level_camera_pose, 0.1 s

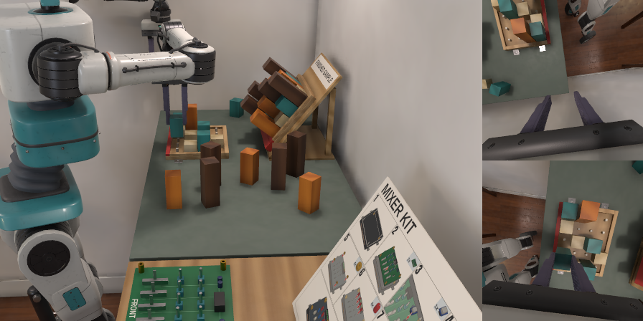R -190 576 1547, 0 100 0, 100 0 6, 37. L -265 508 1867, 0 100 0, -100 0 -7, 58. Camera 675, 0 42 91, 100 -1 0
R453644637500600500600500506037 L434627717500600500400500493058

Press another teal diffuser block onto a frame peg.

R453648637500600501600500506000
